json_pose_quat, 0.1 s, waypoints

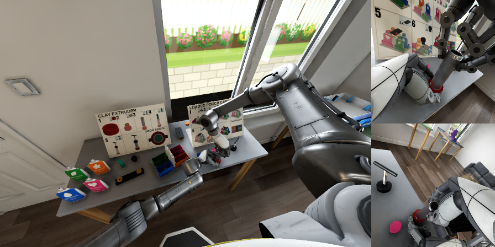R 498 -315 107, 0 0 -100, -84 -54 0, 23, tips 15 31 134, 26 69 135, 7 71 134, -11 47 60. L 501 -311 16, -21 -80 -57, -97 25 0, 26, tips 14 -20 134, 17 -75 136, 7 -48 68, -11 -47 60. Camera 136 -20 742, 70 -16 -69, -22 -98 0
{"right": {"position": [0.498, -0.315, 0.107], "rotation": [0.000, 0.879, -0.477, -0.001], "gripper": 0.023, "thumb": [0.015, 0.031, 0.134], "index": [0.026, 0.069, 0.135], "middle": [0.007, 0.071, 0.134], "ring": [-0.011, 0.047, 0.060]}, "left": {"position": [0.501, -0.311, 0.016], "rotation": [0.368, 0.542, -0.700, 0.284], "gripper": 0.026, "thumb": [0.014, -0.020, 0.134], "index": [0.017, -0.075, 0.136], "middle": [0.007, -0.048, 0.068], "ring": [-0.011, -0.047, 0.060]}}

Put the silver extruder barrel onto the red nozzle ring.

{"right": {"position": [0.497, -0.316, 0.106], "rotation": [-0.003, 0.693, -0.721, -0.003], "gripper": 0.008, "thumb": [0.014, 0.044, 0.130], "index": [0.025, 0.064, 0.133], "middle": [0.006, 0.064, 0.132]}, "left": {"position": [0.501, -0.311, 0.017], "rotation": [0.365, 0.541, -0.703, 0.282], "gripper": 0.011, "thumb": [0.015, -0.040, 0.130], "index": [0.019, -0.055, 0.130]}}
